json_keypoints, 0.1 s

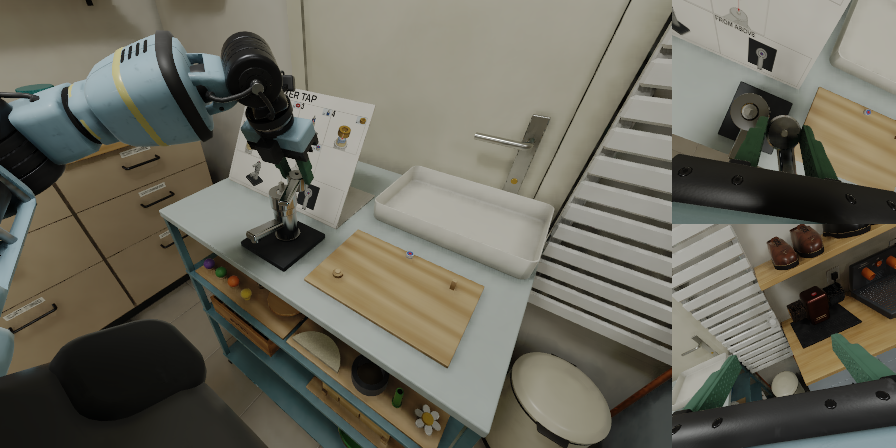R 379 -453 470, 93 -11 -35, -17 -98 -14, 110. L 550 415 193, 39 8 -92, 19 -98 0, 39. Base. Head 37 38. Camera 196 52 462, 63 48 -61, 61 -80 0
{"right": {"points": [267.9, -439.8, 512.2, 390.1, -389.3, 478.7, 368.6, -516.2, 461.0]}, "left": {"points": [503.7, 405.5, 302.8, 555.7, 385.9, 192.5, 544.6, 443.7, 192.7]}, "base": [0.0, 0.0, 0.000], "head": [0.650, 0.662]}

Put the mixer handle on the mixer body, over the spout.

{"right": {"points": [268.0, -439.7, 512.2, 390.3, -389.3, 478.6, 368.7, -516.3, 460.9]}, "left": {"points": [505.2, 447.8, 309.8, 550.6, 420.3, 199.5, 554.5, 468.2, 199.6]}, "base": [0.0, 0.2, 0.000]}
